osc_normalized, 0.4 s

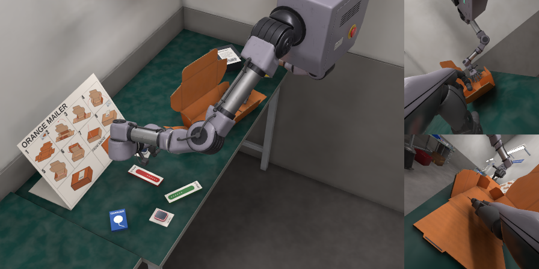R 335 -100 748, 1 19 -98, -4 98 19, 30, tips 55 104 74, 30 143 97, 5 154 101, -20 145 98, -44 122 86. L 329 406 888, 0 -49 -87, 1 87 -49, 29, tips 15 -16 108, 24 -77 110, 5 -44 75, -11 -40 66, -27 -37 60. Base. Camera -524 1213 2112, 45 -54 -71, -77 -64 0

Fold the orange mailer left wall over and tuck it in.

[0.000, 0.000, 0.000, 0.000, 0.000, 0.000, 0.69, 0.000, 0.000, 0.000, 0.000, 0.000, 0.000, 0.000, 0.000, 0.000, 0.000, 0.000, 0.000, 0.000, 0.000, 0.000, -0.012, 0.032, -0.017, -0.026, -0.008, -0.015, 0.40, 0.000, 0.000, 0.000, 0.000, 0.000, 0.000, 0.000, 0.000, 0.000, 0.000, 0.000, 0.000, 0.000, 0.000, 0.000, 0.000, 0.000, 0.000]
